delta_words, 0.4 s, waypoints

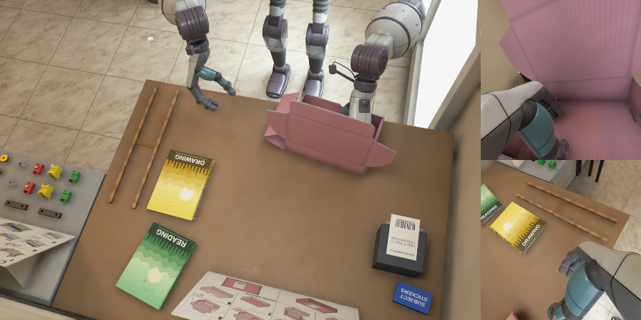R -164 1194 797, 66 63 -41, -71 70 -7, 70, tips 21 12 153, 30 103 155, 5 103 155. L 216 1262 676, -25 97 -7, -13 4 99, 52, tips 16 -23 152, 30 -93 154, 6 -98 153. Base. Camera 2087, -8 90 43, 100 8 0

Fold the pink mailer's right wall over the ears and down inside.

R left 1 up 1 near 4 open 1t500500500i500500500m500500500 L left 51 down 17 away 13 ccw 3 open 2t506501502i500498500m500502501 B500500500
